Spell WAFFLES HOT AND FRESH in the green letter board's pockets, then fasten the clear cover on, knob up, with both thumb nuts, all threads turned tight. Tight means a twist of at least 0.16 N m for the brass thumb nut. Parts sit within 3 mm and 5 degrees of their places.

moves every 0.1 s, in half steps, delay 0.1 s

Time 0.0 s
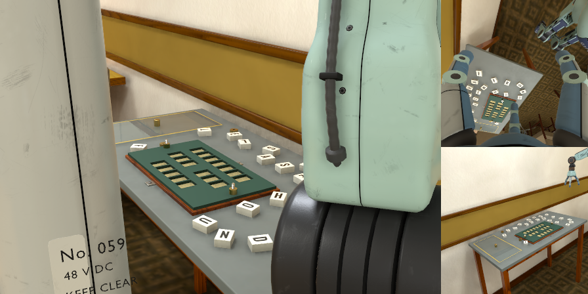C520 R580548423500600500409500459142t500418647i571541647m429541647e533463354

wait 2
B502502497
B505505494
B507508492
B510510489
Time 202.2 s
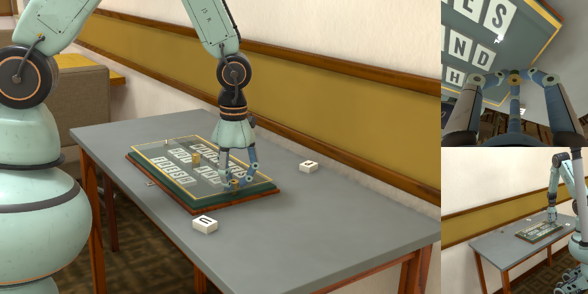C520 R509615507501600500541499409020t500482646i516509646m485510646e463479506

R499500502502596501500
R499502502500600500500
R499500502500588500500i481493490m516483489
R499500502500570500500
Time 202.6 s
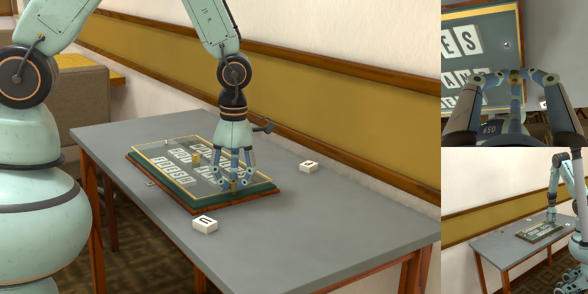C520 R509615507501600500474500403020t500482646i517508646m486511646e463479506

R500502500500540500500
hold
R502500501i479495490m513481489
hold
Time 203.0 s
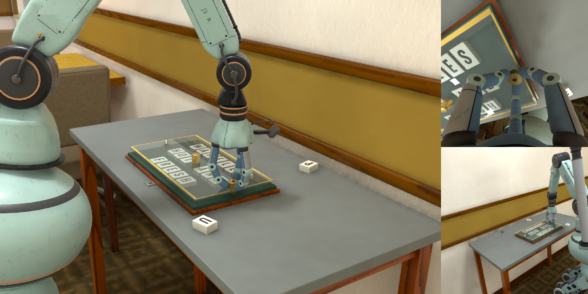C520 R509615507500600500458500409020t500482646i517507646m487512646e463479506

Rt500511495i485495493m512488492
R500498500500496500500t500504499i494499498m504495498
R500498500500486500500t500499500i501500500m499500500
R502498501500466500500t500497500i502501500m497501500
R502498501500444500500t500495500i504502500m496502500
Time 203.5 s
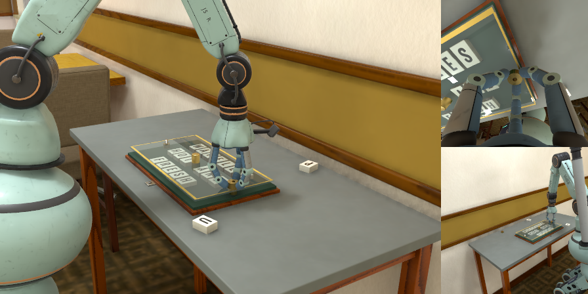C520 R509615507500600500466500406023t500481647i519507646m486513647e463479506

R500498500500430500500t500493500i505505500m492502500
R500500500500428500500t500505500i495501500m502494500
R500500500500456500500t500505500i495500500m503495500
R500500500500484500500t500506500m504496500
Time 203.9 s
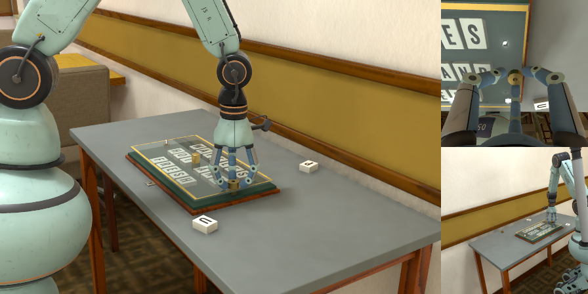C520 R509615507500600500513500401027t500479647i520511647m482511647e463479506

Rt500506500i496498500m500499499
Rt500505498i494497498m507495497
Rt500512493i484491491m518489490
Rt500515491i481489488m521487487
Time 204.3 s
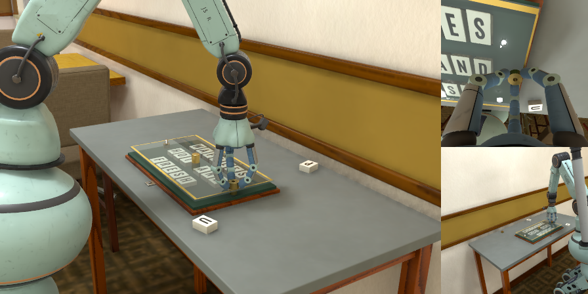C520 R509614507500600500516500401022t500482647i517510647m483510647e463479506

Ri481490489m520488488
R500500500500504500500t500514493m519489489
R500502500500520500500
R500502500500536500500
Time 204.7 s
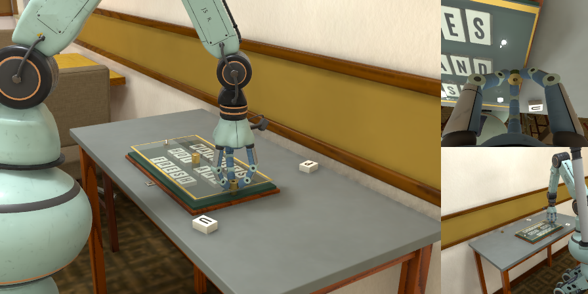C520 R509615507500600500513500401020t500483646i517508646m484509646e463479506

R500502500500540500500
R500502500500538500500t500516492i479490488m522488487
R500502500500534500500t500515493i480491489m521489488
R500502500500532500500t500517491i477490486m523488486
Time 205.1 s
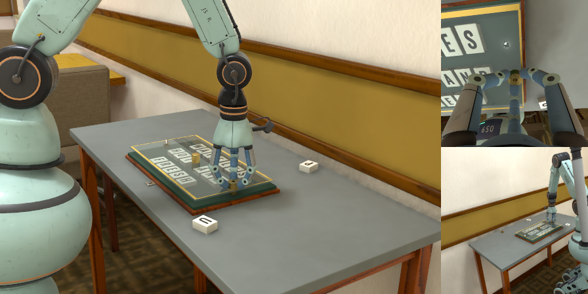C520 R509615507500600500485500401020t500483646i517508646m484509646e463479506

R500502500500528500500t500519490i475488484m525486484
R500502500500522500500t500520489i474488483m526485482
R500502500500518500500
R501502498500516500500m526486483
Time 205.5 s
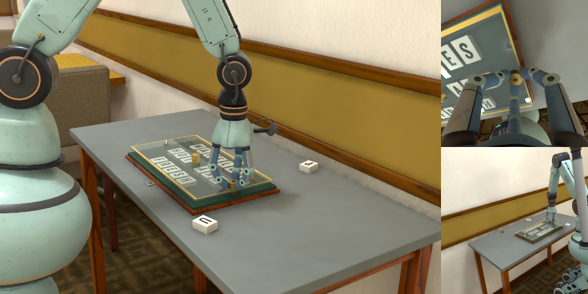C520 R509615507501600500467500406019t500483646i517508646m485509646e463479506

R501502498500516500500
R498502499500514500500
R498502499500512500500
R498502499500510500500
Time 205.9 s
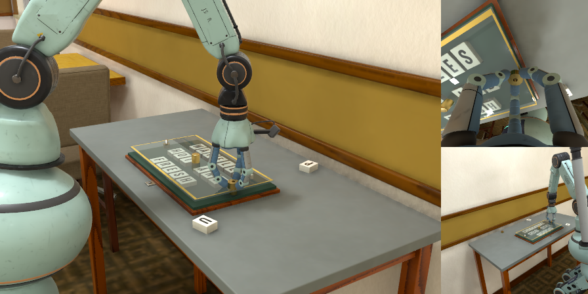C520 R509615507501600500456500410020t500483646i518507646m485510646e463479506

R499502497500506500500i472491483
hold
hold
R498502499500516500500
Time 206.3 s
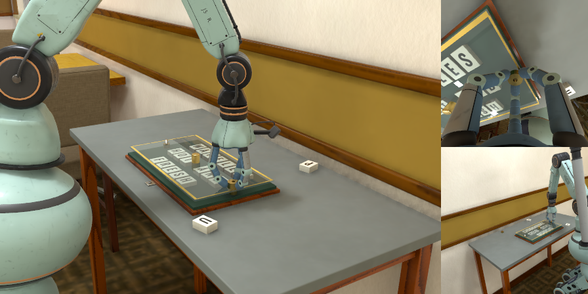C520 R509615507501600500453501412019t500483646i517507645m485510646e463479506

R498502499500532500500
R498502499500536500500i471493484m524483484
R499500497500534500500t500519490i470495484m522481484
R499500497500530500500
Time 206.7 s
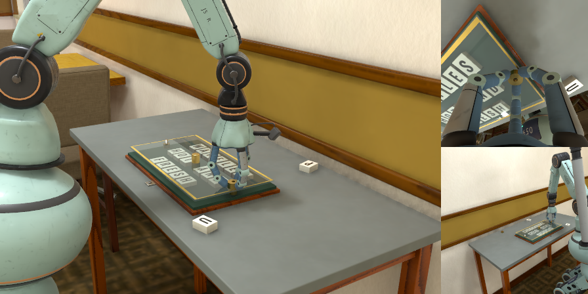C520 R509615507501600500436501423019t500484646i519505646m488512646e463479506

R501502498499524502500i469497483m520479484
R501502498499514502500
Ri468498483m518477484
hold
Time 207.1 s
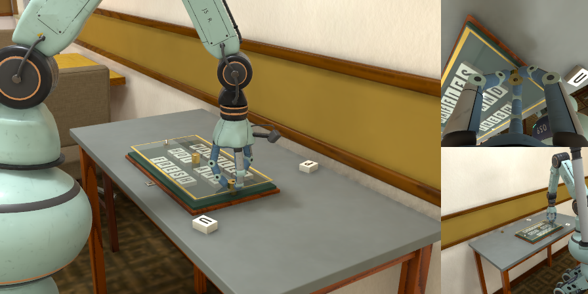C520 R509615507500600500426500433019t500484646i519505645m489513646e464479506

hold
R499500497t500510495i483498492m511490493
R499498497t500501500i499500500m501500500
Rt500498500i502501500m498501500
R499494497t500496500i502503500m496501500
R501488498t500490500i507508500m489503500
R500480500500498500500t500489500i506508501m489502501
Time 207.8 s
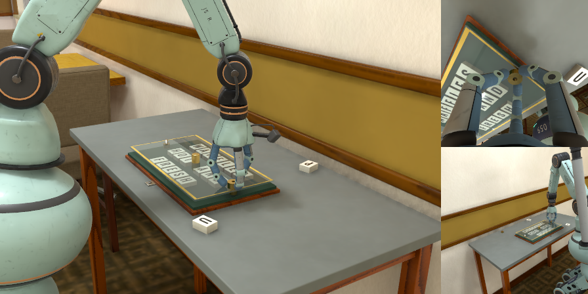C520 R509614507500600500426500433027t500479646i521506646m486515646e462478505

R499476509500486500500t500493500i503506501m492500501
R499476521500470500500t500498500m496499500
R502478539500448500500i499502500m498499500
R502484558500430500500
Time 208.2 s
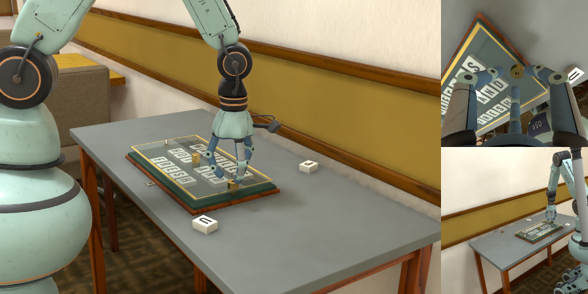C520 R509609510501600500437500422042t500471646i526513647m476515647e459476507

R504488573500416500500
R503490582500408500500
R502492584502406501500
R502494588502404501500
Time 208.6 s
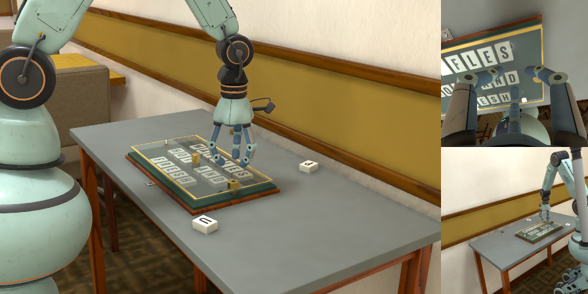C520 R510606526501600499497499400042t500471646i525514647m476515647e457477513

R502496588500404500500
R502498591501404498500
R503498589503406499500
R503498589502404501500
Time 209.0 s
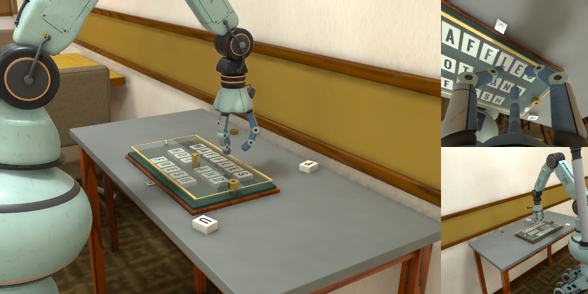C520 R510606543501600499556499417042t500471646i525514646m476515647e457479519

R503500589500406500500
R502502591500406500500
R502502591502404501500
R503502589502404501500
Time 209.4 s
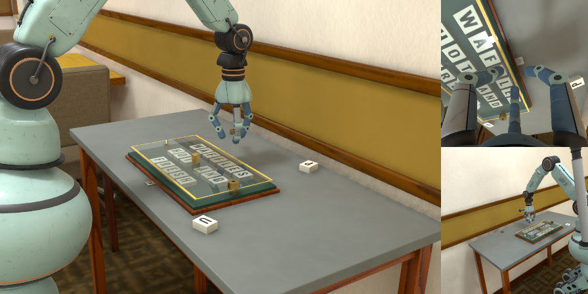C520 R510605565501600500599499483042t500471646i525514646m476515647e458485530

R504502592502404501500
R504504592500404500500
R502506591501404498500
R502506591503402499500
